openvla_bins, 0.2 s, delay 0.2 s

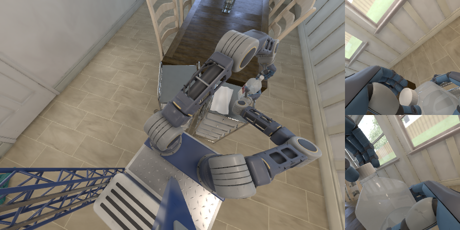R 556 -183 798, 20 -79 57, 98 19 -9, 70, tips 12 -5 105, 17 80 106, 3 76 105, -11 76 102. L 558 -233 718, 1 41 91, -100 6 -2, 40, tips 13 -13 105, 18 -66 105, 3 -66 105, -10 -66 102. Camera 1521, 0 -41 -91

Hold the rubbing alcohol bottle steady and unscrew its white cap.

128 128 128 128 128 128 176 128 128 128 128 128 128 128 128 128 128 128 128 128 128 128 128 127 128 99 128 124 128 128 132 128 128 132 128 128 132 128
